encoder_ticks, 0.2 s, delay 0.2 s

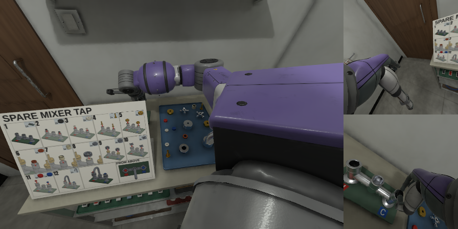R joints 98 66 -82 100 47 -87 91, 524 -409 87, -6 -1 -100, 56 -83 -3, 6, tips 18 31 107, 18 61 108, 7 44 68, -10 41 60. L joints 101 80 -39 131 84 -96 47, 402 291 319, 0 0 -100, -100 0 0, 96, tips 15 12 123, 21 -106 124, 4 -106 125, -13 -107 122. Torso joints 444. Base. Head -60 43. Camera 123 -72 484, 37 -64 -68, -86 -51 0
3160,2795,1119,3181,2578,1053,3087,6,18,31,107,18,61,108,7,44,68,-10,41,60,3193,2953,1603,3534,3006,961,2584,96,15,12,123,21,-106,124,4,-106,125,-13,-107,122,444,0,0,2048,1371,2532

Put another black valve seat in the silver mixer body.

3152,2793,1117,3175,2574,1060,3090,7,18,30,107,18,62,108,7,44,68,-10,41,60,3194,2952,1603,3534,3006,960,2584,96,15,12,123,21,-106,124,4,-106,125,-13,-107,122,444,0,0,2048,1372,2532
